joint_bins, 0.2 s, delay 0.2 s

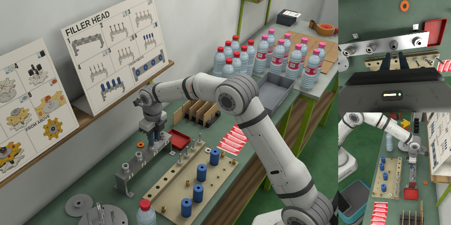R joints 57 38 83 0 59 -2, 390 -514 150, 0 1 -100, -82 -57 0, 23. Torso joints 523. Base. Camera 589 449 1084, -21 -75 -63, -96 27 -1

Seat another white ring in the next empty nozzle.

128 129 127 128 128 128 0 128 128 128 128
